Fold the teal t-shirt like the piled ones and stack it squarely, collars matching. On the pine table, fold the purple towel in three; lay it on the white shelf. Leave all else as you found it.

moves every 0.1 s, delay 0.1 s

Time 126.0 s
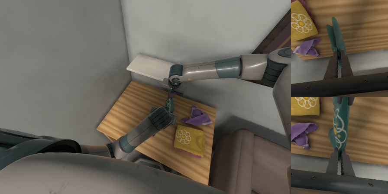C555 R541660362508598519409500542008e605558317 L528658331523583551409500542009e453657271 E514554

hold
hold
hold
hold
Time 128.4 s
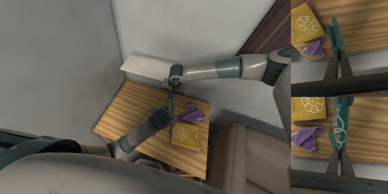C555 R541660362508598519409500542008e605558317 L528658331523583551409500541009e453657271 E514554

hold
hold
hold
hold
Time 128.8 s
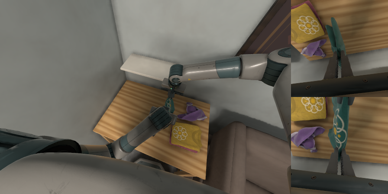C555 R541660362508598519409500542008e605558317 L528658331523583551409500541009e453657271 E514554

hold
hold
hold
hold
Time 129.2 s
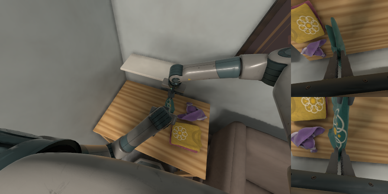C555 R541660362508598519409500542008e605558317 L528658331523583551409500541009e453657271 E514554

hold
hold
hold
hold
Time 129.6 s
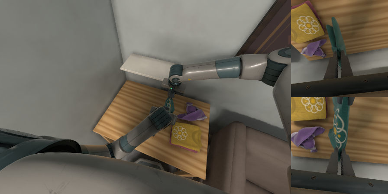C555 R541660362508598519409500542008e605558317 L528658331523583551409500541009e453657271 E514554

hold
hold
hold
hold
